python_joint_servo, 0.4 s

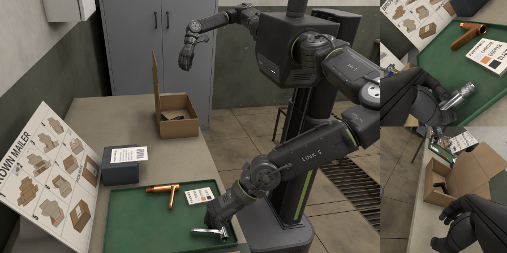R joints 68 101 -80 116 121 -54 -58, 364 -379 961, 0 1 -100, 50 86 0, 32, tips 12 17 104, 18 62 105, 4 61 105, -11 62 102, -24 63 92. L joints 70 88 -105 98 63 -20 28, 439 483 818, 0 0 -100, -100 1 0, 18, tips 12 -17 104, 17 -47 105, 8 -48 105, -8 -34 51, -17 -33 46. Torso joints 723. Base. Camera 607 941 1398, -16 -85 -51, -98 18 2
right.servo_j([1.187, 1.768, -1.396, 2.025, 2.106, -0.941, -1.017])
right.gripper.move(0.032)
right.move_thumb(0.012, 0.017, 0.104)
right.move_index(0.018, 0.062, 0.105)
right.move_middle(0.004, 0.061, 0.105)
right.move_ring(-0.011, 0.062, 0.102)
right.move_little(-0.024, 0.063, 0.092)
left.servo_j([1.218, 1.544, -1.831, 1.712, 1.108, -0.347, 0.491])
left.gripper.move(0.018)
left.move_thumb(0.012, -0.017, 0.104)
left.move_index(0.017, -0.047, 0.105)
left.move_middle(0.008, -0.048, 0.105)
left.move_ring(-0.008, -0.034, 0.051)
left.move_little(-0.017, -0.033, 0.046)
torso.move(0.723)
base.move(0.000, 0.000, 0.000)

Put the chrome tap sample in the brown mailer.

right.servo_j([1.187, 1.770, -1.397, 2.025, 2.107, -0.940, -1.020])
right.gripper.move(0.031)
right.move_thumb(0.012, 0.018, 0.104)
right.move_index(0.017, 0.061, 0.105)
right.move_middle(0.003, 0.061, 0.105)
right.move_little(-0.023, 0.063, 0.092)
left.servo_j([1.259, 1.596, -1.783, 1.780, 1.177, -0.435, 0.416])
left.gripper.move(0.003)
left.move_thumb(0.016, -0.048, 0.093)
left.move_index(0.017, -0.032, 0.099)
left.move_middle(0.005, -0.034, 0.098)
left.move_ring(-0.008, -0.034, 0.049)
left.move_little(-0.017, -0.033, 0.044)
